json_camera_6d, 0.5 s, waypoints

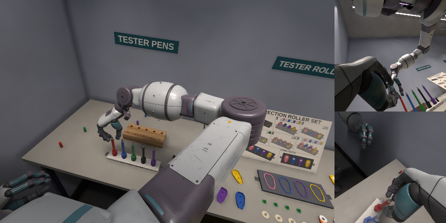R -270 125 803, 2 79 61, -100 4 -2, 23, tips 21 36 153, 33 79 154, 9 79 154. L -469 280 616, 71 -12 69, -28 86 43, 30, tips 22 -33 154, 30 -83 155, 6 -84 154. Base. Camera 1598, 8 -80 -60
{"right": {"position": [-0.270, 0.125, 0.803], "rotation": [0.044, 0.607, -0.794, -0.999, 0.041, -0.024], "gripper": 0.023, "thumb": [0.021, 0.036, 0.153], "index": [0.033, 0.079, 0.154], "middle": [0.009, 0.079, 0.154]}, "left": {"position": [-0.469, 0.280, 0.616], "rotation": [0.646, 0.499, -0.577, -0.279, 0.859, 0.430], "gripper": 0.030, "thumb": [0.022, -0.033, 0.154], "index": [0.030, -0.083, 0.155], "middle": [0.006, -0.084, 0.154]}, "base": [0.000, 0.000, 0.000]}

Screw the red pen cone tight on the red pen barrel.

{"right": {"position": [-0.273, 0.127, 0.807], "rotation": [0.853, 0.368, -0.370, -0.521, 0.563, -0.641], "gripper": 0.022, "thumb": [0.021, 0.036, 0.153], "index": [0.033, 0.079, 0.154], "middle": [0.009, 0.080, 0.154]}, "left": {"position": [-0.470, 0.280, 0.616], "rotation": [0.646, 0.499, -0.578, -0.278, 0.859, 0.430], "gripper": 0.030, "thumb": [0.022, -0.033, 0.154], "index": [0.030, -0.083, 0.154], "middle": [0.006, -0.083, 0.154]}, "base": [0.000, 0.000, 0.000]}
